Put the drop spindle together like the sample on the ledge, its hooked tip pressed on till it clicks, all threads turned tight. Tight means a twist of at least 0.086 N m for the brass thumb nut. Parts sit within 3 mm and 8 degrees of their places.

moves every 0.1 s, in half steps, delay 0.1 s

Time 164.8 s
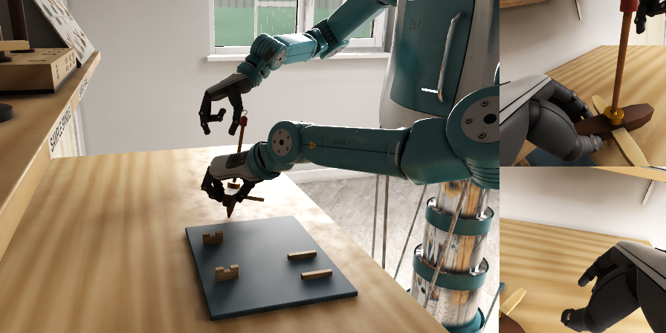C519 R483558488499588452400499499024t515520624i515574626m506544574e554508569 L492582443488587549596522484019t517472624i523437626m506438625e575536367

R486478540508484500500 L520500510485500534500
R494490521504492499500 L520502510486500532500
R498496508 L520502510486500530500
L519502508487500528500e549524530
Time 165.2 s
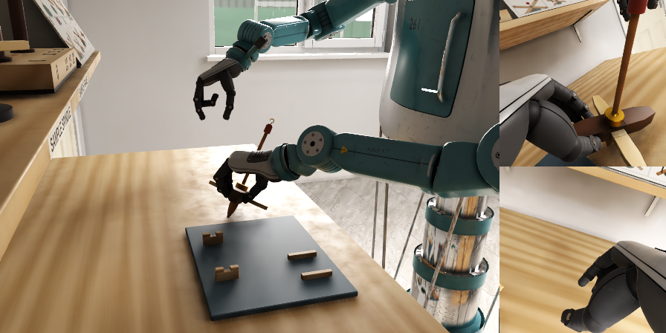C519 R480554496504591458401500489024t515520624i515574626m506544574e553502571 L495582445467586539588543480020t515472624i523437625m506437625e587543373

L515504505489500524500
L511502506492500519500
L507504505493500515500
L506502503496500509500
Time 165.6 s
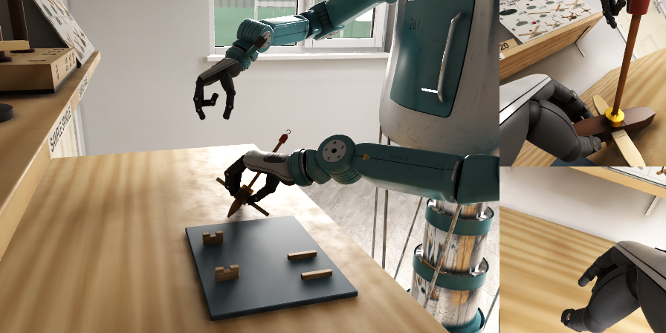C519 R480554496505591458401500489024t515520624i515574626m506544574e553502571 L498582446454582533580555477020t515472624i523437625m506437625e595546379

L506502501497500506500
hold
hold
L500502500
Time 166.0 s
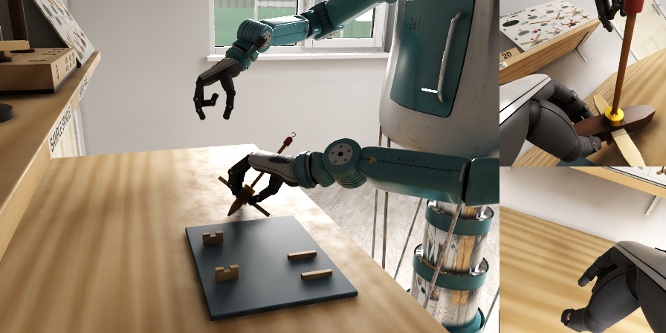C519 R480554496505591458401500490024t515520624i515574626m506544574e553502571 L499582446450581531578557475020t515472624i523437625m506437625e597547380

hold
hold
Lt501482495i499510497m499509497
Lt500494499i500503499m500503499
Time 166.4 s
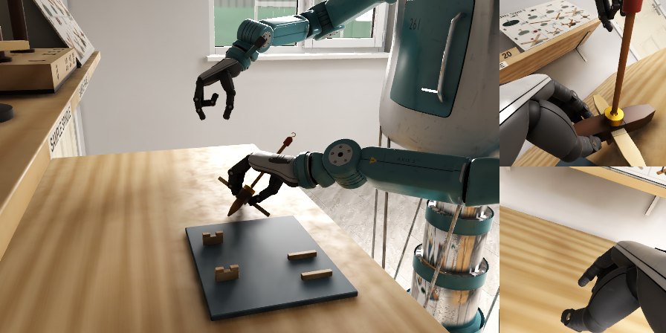C519 R480554496505591458401500490024t515520624i515574626m506544574e553502571 L499583446450581531578557476020t515472624i523437625m506437625e597547380

Lt500501500i500499500m500499500
Lt500501500i500498500
Lt500501500i500498500m500498500
Lt500502500i500498500m500498500
